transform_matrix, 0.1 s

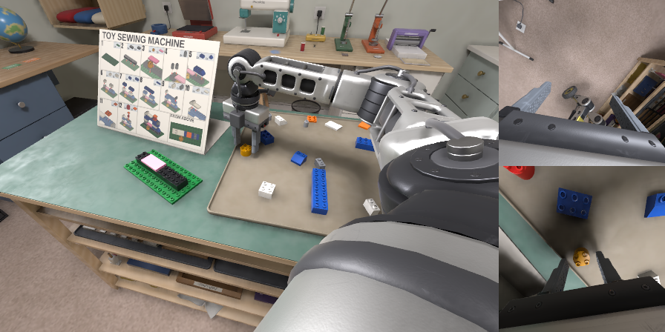R 443 -418 38, 0 0 -100, -99 -12 0, 52. L 300 471 123, 0 0 -100, 72 -69 0, 110. Base. Head -47 42. Camera 97 -61 405, 51 -54 -67, -73 -68 0
right matrix: 0.123 -0.992 0.003 0.443 -0.992 -0.123 0.000 -0.418 0.001 -0.002 -1.000 0.038; gripper: 0.052
left matrix: 0.692 0.721 0.002 0.300 0.721 -0.692 0.001 0.471 0.002 0.001 -1.000 0.123; gripper: 0.110
base: 0.000 0.000 0.000
head: -0.820 0.734

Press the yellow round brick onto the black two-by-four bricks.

right matrix: 0.123 -0.992 0.003 0.444 -0.992 -0.123 0.000 -0.418 0.001 -0.003 -1.000 0.028
